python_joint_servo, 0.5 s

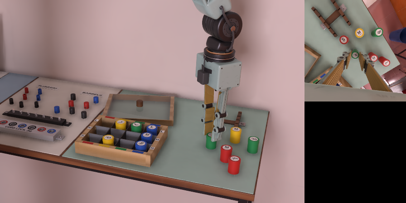R joints -33 52 97 0 31 -2, 717 444 60, 0 0 -100, 57 -82 0, 34. Torso joints 166. Base. Camera 677 -787 740, -11 89 -43, 99 13 2
arm.servo_j([-0.575, 0.904, 1.697, -0.003, 0.543, -0.029])
arm.gripper.move(0.034)
torso.move(0.166)
base.move(0.000, 0.000, 0.000)

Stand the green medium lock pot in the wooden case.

arm.servo_j([-0.577, 0.838, 1.706, -0.003, 0.600, -0.028])
arm.gripper.move(0.031)
